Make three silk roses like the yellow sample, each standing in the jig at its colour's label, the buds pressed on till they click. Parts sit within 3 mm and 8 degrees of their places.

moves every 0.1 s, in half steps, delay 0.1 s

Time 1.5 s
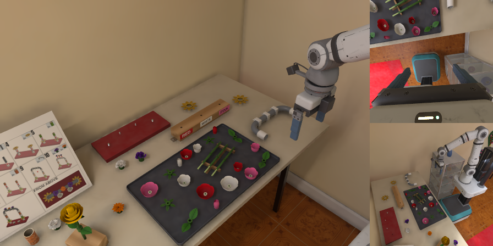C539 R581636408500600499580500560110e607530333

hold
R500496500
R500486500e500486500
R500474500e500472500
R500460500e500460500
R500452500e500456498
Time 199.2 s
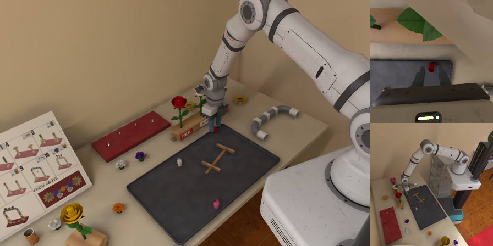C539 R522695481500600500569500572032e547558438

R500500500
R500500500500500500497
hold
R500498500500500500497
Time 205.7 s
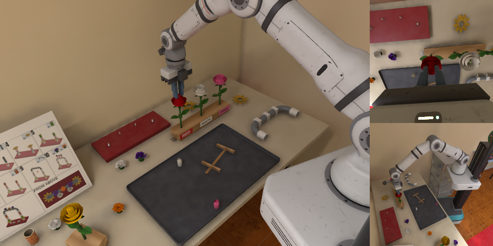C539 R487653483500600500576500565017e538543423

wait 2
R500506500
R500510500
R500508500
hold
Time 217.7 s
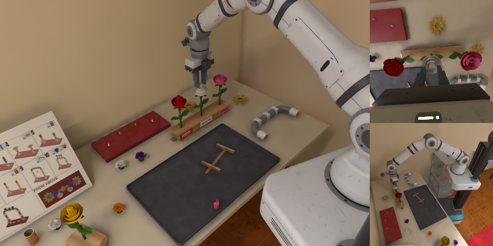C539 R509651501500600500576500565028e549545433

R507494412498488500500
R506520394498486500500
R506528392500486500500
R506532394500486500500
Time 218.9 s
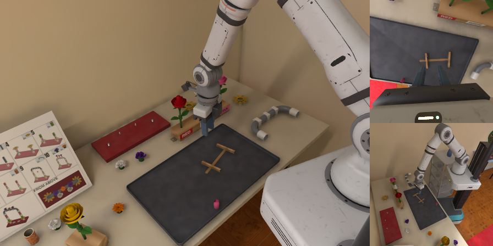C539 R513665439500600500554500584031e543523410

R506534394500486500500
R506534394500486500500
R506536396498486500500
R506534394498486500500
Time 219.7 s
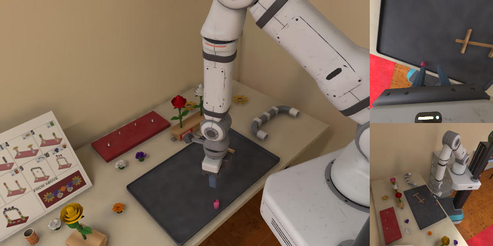C539 R516680397500600500536500593031e526528394

R503550464500494500500
R501532486
hold
R500500500
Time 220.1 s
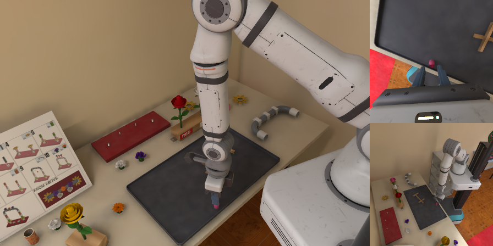C539 R516688390500600500533500594031e517536390

hold
R500502502500500500497
R500516502
R500530502500500500497
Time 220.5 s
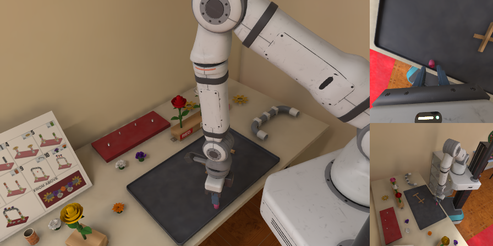C539 R516689390500600500533500594028e517537390

R500534502
R500526502500500500497
hold
R500504500500500500497
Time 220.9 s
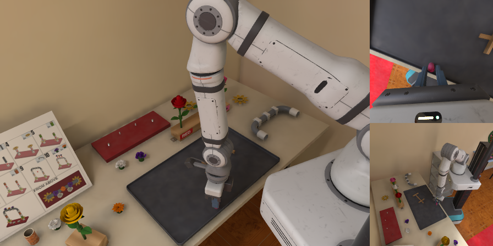C539 R516695390500600500533500594022e514543392

hold
R500500500500500500497
hold
R500500500500500500497
R500500500500500500497
R500500500500500500497
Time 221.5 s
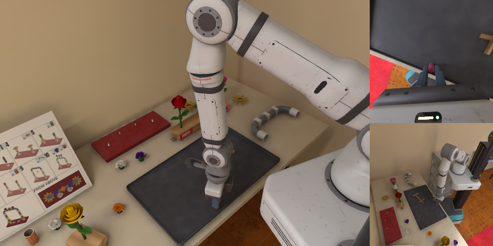C539 R516695390500600500533500594017e514543392

R500498498500500500497
hold
R502500500500500500497
hold
R500494500
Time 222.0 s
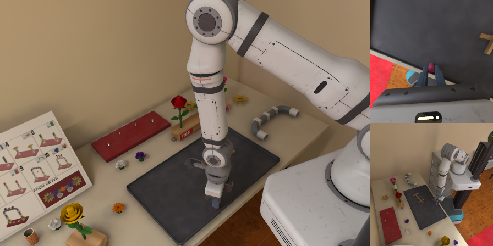C539 R517695390500600500533500594017e514543392

R500468502
R499438508500502500497
R502418528500508500500
R506416553500510500500
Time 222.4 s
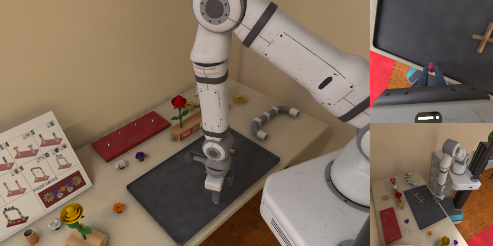C539 R516687391500600500534500594016e517537391

R508432581500512500500
R511450597500512500500
R510460605500512500500
R510462605500512500500
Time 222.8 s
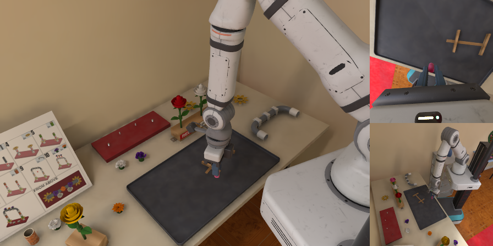C539 R518674408500600500542500591016e531524397

R510462605500512500500
R512464605500512498500
R512464607502510498500
R510462605502512500500
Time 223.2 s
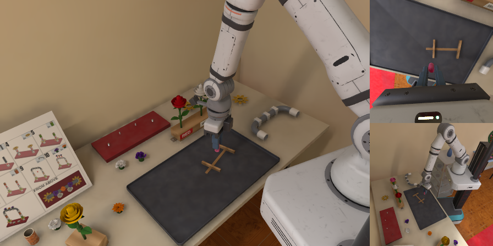C539 R520666430500600499550501587016e543521406

R510462603502512500500
R510464603500512500500
R510464605500510498500
R510464605500512500500
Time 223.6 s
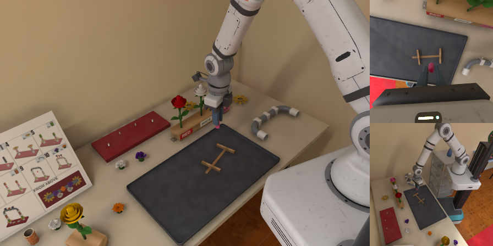C539 R522658451500600499557501582016e551520412

R510462605502512500500
R510462603502512500500
R510462603502512500500
R510464603500512500500
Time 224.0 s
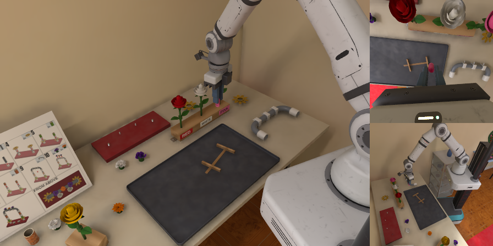C539 R524651473500600500563500578016e556523419

R512466605500512500500
R510470605500512500500
R510478607502512500500
R510490609502510498500
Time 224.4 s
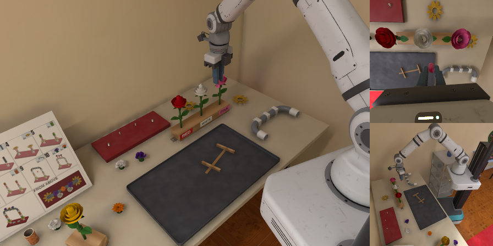C539 R526644495500600499570501572016e559529427

R512504607502510498500
R510516603500510500500
R507518585500508500500
R507516565502506500500
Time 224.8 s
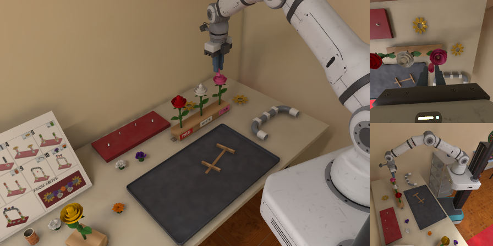C539 R528645516500600499575500567016e560545438

R501508536
R501502512
hold
hold
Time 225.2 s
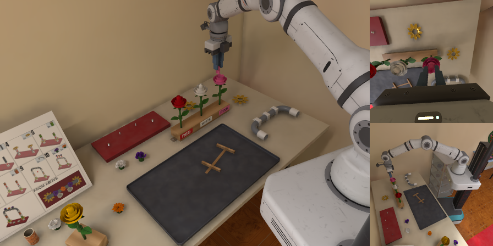C539 R528647523500600500576500565016e560555442

hold
R502502496
R504504494
R507506492
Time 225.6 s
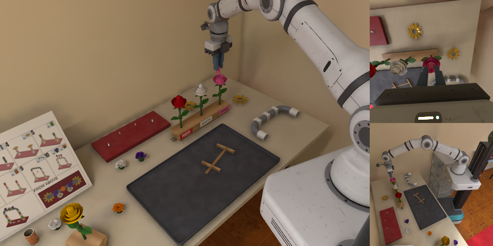C539 R528648522500600500576500565016e560554442

R507506492
R507506492
R507506492
R504510494
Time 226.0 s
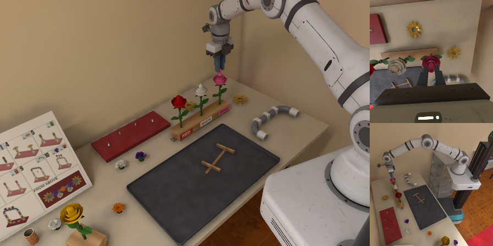C539 R530649521500600500576500565016e561552442

R502510496
R502512498
R500512498
R500512500
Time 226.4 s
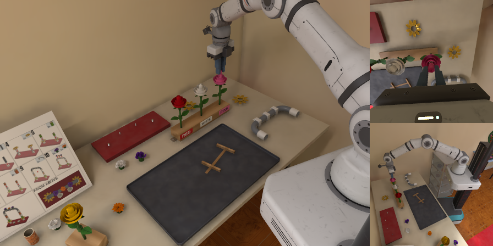C539 R530651520500600500576500565016e561552442

R500512500
R500510500
R500510500
R500506500
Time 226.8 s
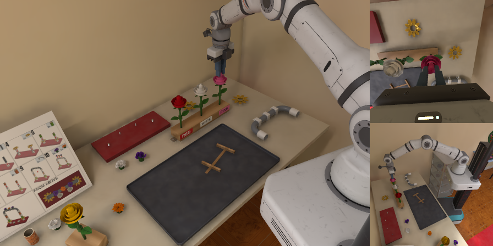C539 R530654520500600500576500565016e561554442

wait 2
R500502498
R500504498
R500506500
R500506500
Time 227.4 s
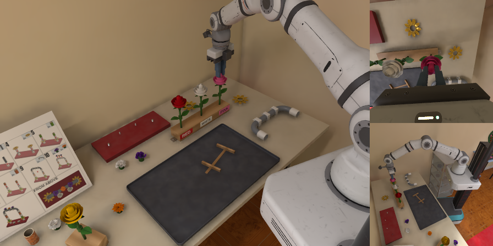C539 R530655520500600500576500565016e561554443

R500506500
hold
R502502498
R502496498
R500492500
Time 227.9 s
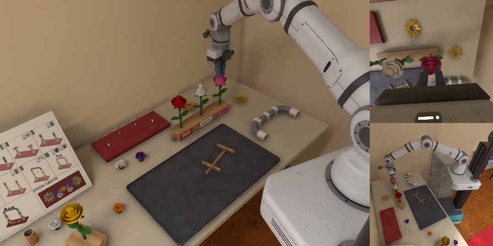C539 R530655520500600500576500565016e561554443

R500486500
hold
hold
hold
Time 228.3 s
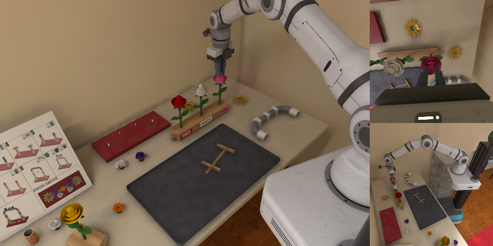C539 R530653520500600500576500565016e561553442

R500506500
R500512500
R500512500
hold
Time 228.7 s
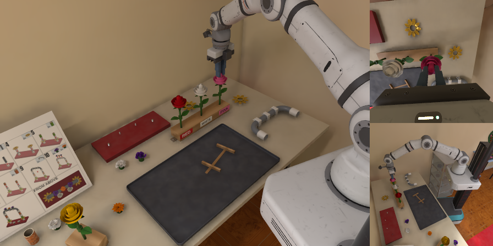C539 R530655520500600500576500565016e561554442

hold
hold
R500502500500500500511
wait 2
R500500500
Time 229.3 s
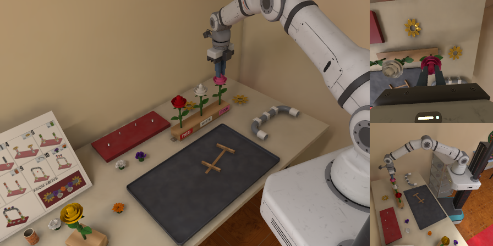C539 R530655520500600500576500565020e561555443

hold
hold
hold
R505472492500500500533
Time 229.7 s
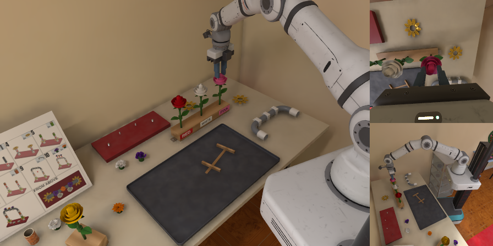C539 R530655520500600500576500565027e561555443

R513446483
R533438462
R551452442
R562464431
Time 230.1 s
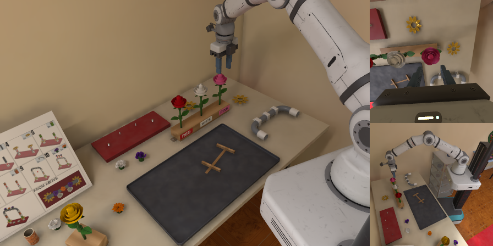C539 R535646515500600500576500565051e563545439

R564470425
R564474425
R564474425498500500500
R564474425
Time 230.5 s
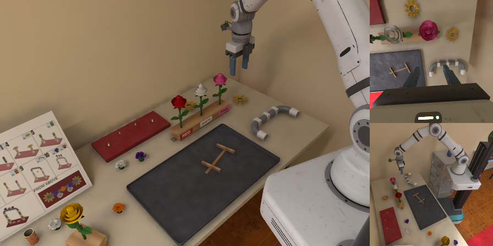C539 R548640500500600501576500565060e570527430

R562474429
R551478440
R540484455
R522492474
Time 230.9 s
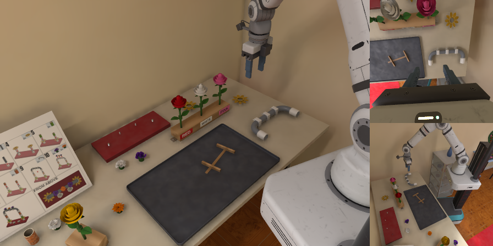C539 R559635486500600500576500565060e577515420

hold
hold
hold
hold
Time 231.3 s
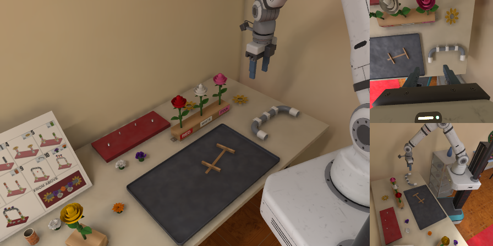C539 R561634484500600500576500565060e579513417

hold
hold
hold
hold
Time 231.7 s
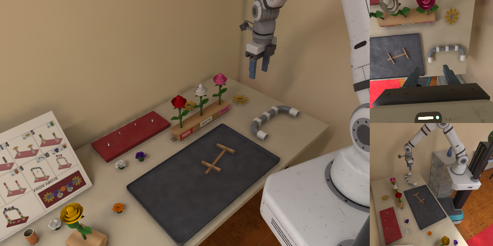C539 R561634484500600500576500565060e579513417

hold
hold
hold
hold
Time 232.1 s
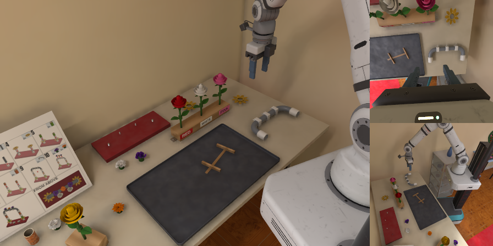C539 R561634484500600500576500565060e579513417

done
